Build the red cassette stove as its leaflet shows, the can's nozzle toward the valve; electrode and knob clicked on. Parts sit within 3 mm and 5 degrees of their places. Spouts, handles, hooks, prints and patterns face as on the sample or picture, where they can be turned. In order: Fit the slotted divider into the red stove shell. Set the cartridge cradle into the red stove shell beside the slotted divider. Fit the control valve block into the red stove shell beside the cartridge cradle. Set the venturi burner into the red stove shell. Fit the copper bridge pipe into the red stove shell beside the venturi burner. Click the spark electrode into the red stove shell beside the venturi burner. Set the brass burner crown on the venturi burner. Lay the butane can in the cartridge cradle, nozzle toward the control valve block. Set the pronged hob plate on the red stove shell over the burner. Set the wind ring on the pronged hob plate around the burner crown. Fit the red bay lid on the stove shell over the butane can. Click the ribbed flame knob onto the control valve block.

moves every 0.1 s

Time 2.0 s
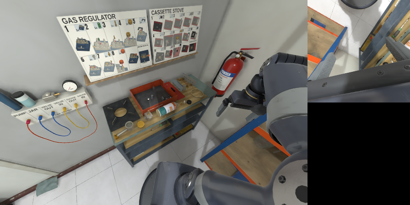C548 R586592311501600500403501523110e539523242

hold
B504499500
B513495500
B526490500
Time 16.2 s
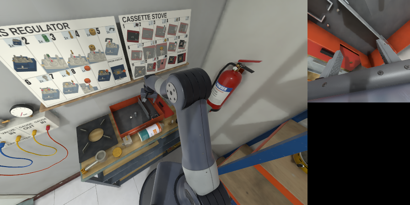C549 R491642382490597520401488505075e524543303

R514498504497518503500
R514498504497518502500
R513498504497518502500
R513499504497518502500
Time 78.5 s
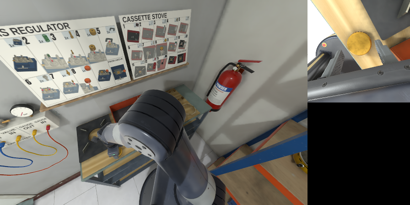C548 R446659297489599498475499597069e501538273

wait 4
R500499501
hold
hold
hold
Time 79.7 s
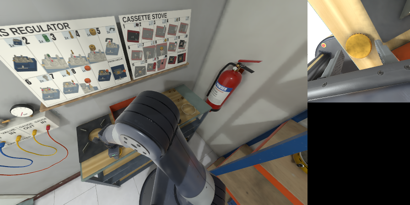C548 R446663298489599498475499597069e498539274

R500509500
R500506500
hold
hold
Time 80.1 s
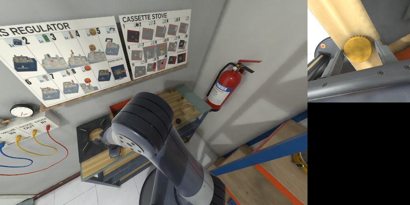C548 R445666298489599498475499597069e496541275

R501499499500500500476
hold
hold
hold
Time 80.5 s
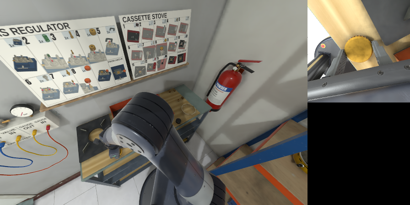C548 R445666298489599498475499597056e496541275

hold
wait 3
R501493500
R501486501
R500477504500501500500
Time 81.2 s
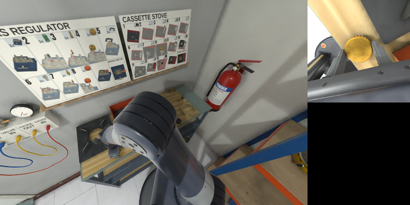C548 R446663298489599498475499597056e498540275

R500470509
R499463516500502500500
R499461523500504500500
R502467527501504500500
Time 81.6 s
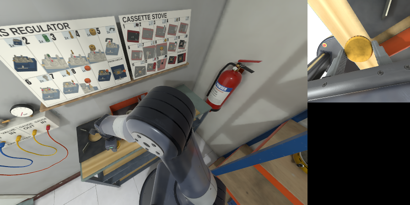C548 R445649304489599498479499598056e505535273

R505475531501504500500
R508484538500505500500
R511492545500506500500
R513498550500506500500
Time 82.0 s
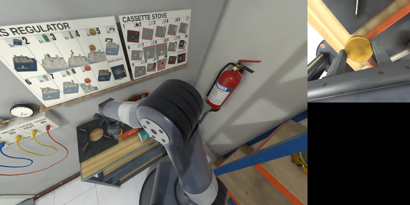C548 R447641318489599499485499599056e509535279

R514500552500505500500
R515501552500506500500
R514501551501506500500
R513502545501505500500
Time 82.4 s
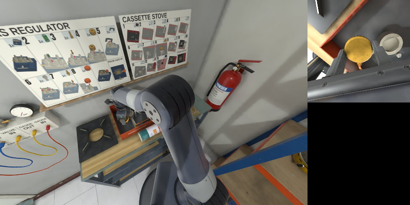C549 R454642343489599500494499600056e509541290

R511503540500505500500
R508505531500504500500
R506507523
R504506514501501500500
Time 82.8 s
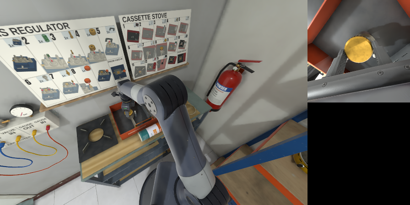C549 R457644357490599500500500600056e508546298

R503506507
hold
hold
R501499499
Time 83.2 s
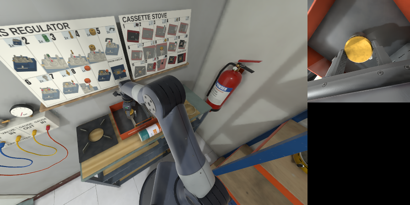C549 R458646359490599501500499600056e508547300

hold
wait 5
R501502499500501501500
R501504499
R501504499
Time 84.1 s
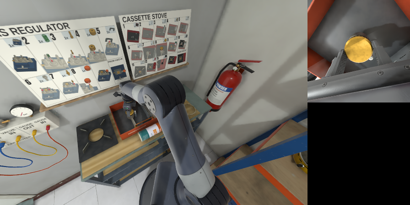C549 R458647359489599501501499600056e508547300

R500503499
R500503499
R501503499
R501502499
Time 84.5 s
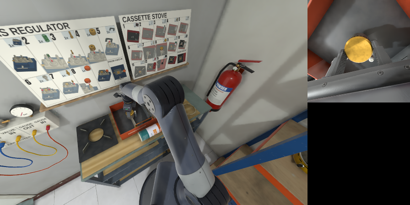C549 R458649359489599501501499600056e508548300

R501502499
hold
hold
R501500499500500500510
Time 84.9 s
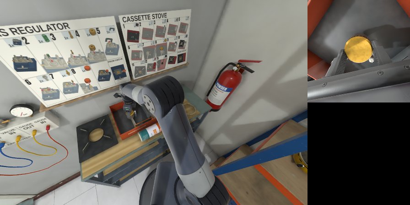C549 R458649359489599501501499600057e507548301

R501500499500500500508
hold
hold
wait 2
R503492499
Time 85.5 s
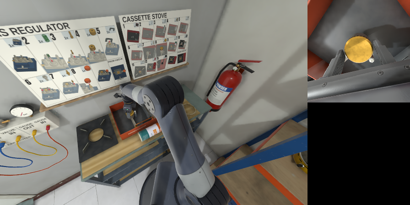C549 R458649359489599501501499600064e507548301

R506484498
R513483494501498501500
R519487490501495502506
R527491484502492503500
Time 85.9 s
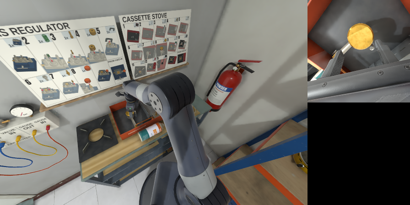C549 R464643356487599502496498600070e512543297

R534495477503489504500
R539498471503486505500
R541499470504485506500
R542501469504485506500
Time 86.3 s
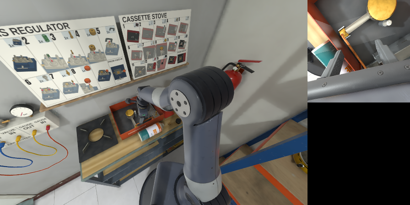C549 R478643346480598503479492597070e523533287

R543502468505485506500
R538503471505486505500
R535504474504487504500
R527507480503489503500
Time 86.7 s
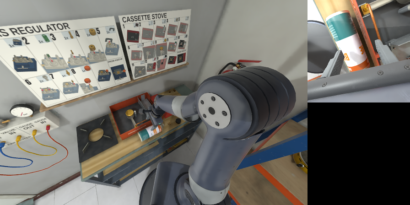C548 R495644333471596505460483590070e534527277

R520510484503491503500
R512511489502494502500
R506510494501497501500
R503506498
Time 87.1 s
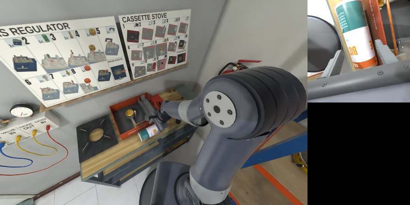C549 R501649328468594506453479585070e536527276

R501502499
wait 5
R500499500
hold
hold
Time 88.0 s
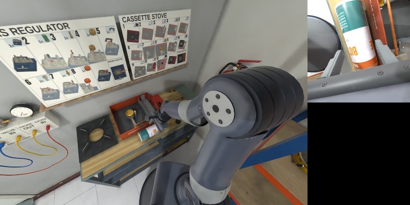C549 R501649328468595505452479585070e536527277

R501500500
hold
R499504500
R496512500
R494520501
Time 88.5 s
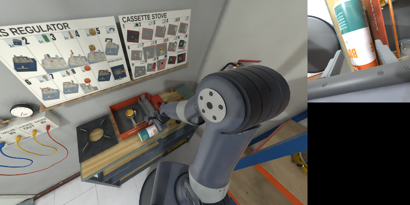C548 R499653328468595505452479585070e535528279

R493523501
R493520501
R495514500
R498508500
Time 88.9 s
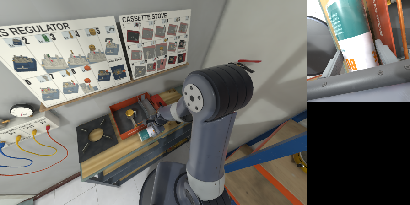C549 R497660329468595505452479585070e531532287

hold
hold
R501499499500500500488
hold
hold
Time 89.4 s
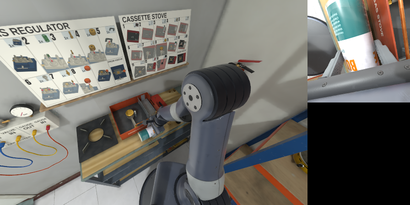C549 R497661329468595505452479585067e530532288

hold
hold
hold
R501493500
R502486499500501500500
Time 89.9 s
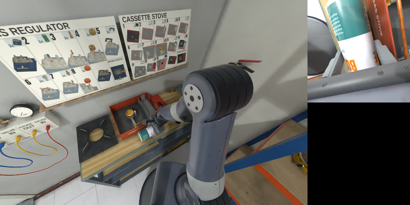C549 R497660329468595505452479585067e531532287

R505477497499503501500
R509470496498506501500
R511467499496510502500
R511468504495513502500
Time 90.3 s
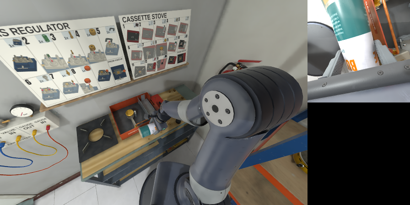C549 R500647328467594505463482591067e536527277

R509472511495516502500
R506477516495517501500
R505481521495518501500
R504486523495518501500
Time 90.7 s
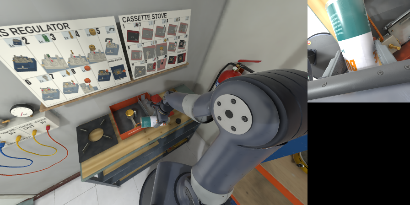C549 R503638336466594507489489599067e539526273

R503490523495518500500
R502491523495518500500
R503491523495518501500
R503491522495518501500
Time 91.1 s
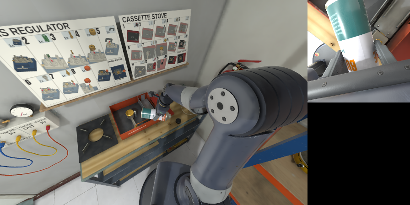C549 R504635345468594508512496599067e538527277

R504492522495518501500
R504493522495518502500
R504494521494517502500
R504496521493517502500
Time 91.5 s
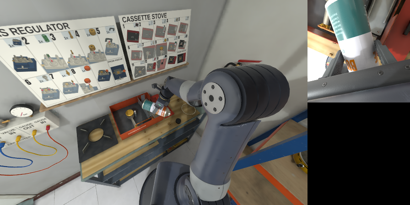C549 R505632356468594508541507591067e538529283

R504498519492517503500
R504499518491516503500
R505501518491516503500
R504504516490515503500
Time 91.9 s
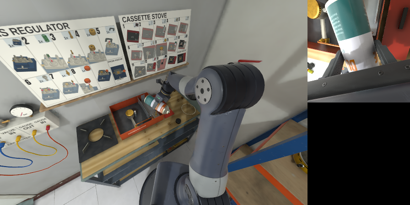C549 R507633364465594503562521576067e538533291

R503505515489515502500
R502506514488514502500
R500506512488512502500
R499506510489510501500
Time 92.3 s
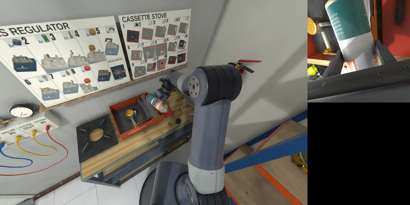C549 R507636370462592493574535557067e538539301

R496505510491508500500
R492504511493507499500
R484503513496504496500
R478502516499502493500
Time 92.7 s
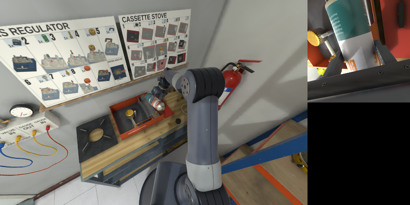C549 R501638376465593488580536547067e536545308

R476503515504501491500
R479506511508501490500
R483507510512502490500
R488507511514503492500
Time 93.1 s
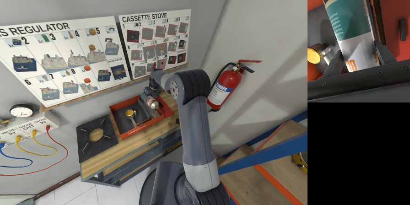C549 R493641382479598501586517549067e528547309

R492508510513502496500
R494513509511502500500
R496517507508501502500
R498519505506500502500
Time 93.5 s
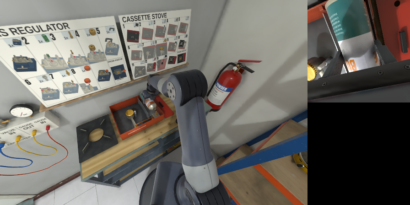C549 R490648386480597516587510549067e525547309

R499515503504500502500
R499509501
R500502500
hold
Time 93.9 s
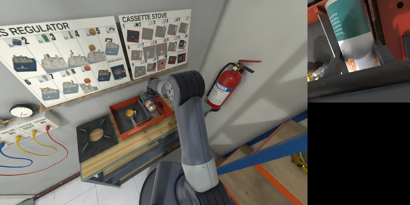C549 R490652387479596518587510549067e525549310

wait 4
R501498498
hold
hold
hold
R499502500
